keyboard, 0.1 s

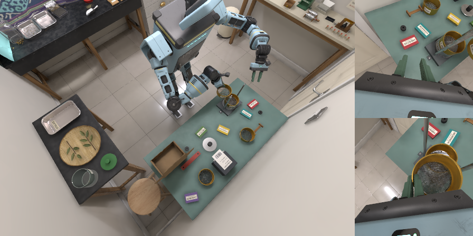R 319 1019 664, 59 80 6, 10 1 -100, 5. L 562 1013 700, -3 76 -65, -100 0 5, 33. Base. Camera 1168, -2 93 37, 100 2 0

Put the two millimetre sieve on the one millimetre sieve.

R> d7 f5 w2 x5
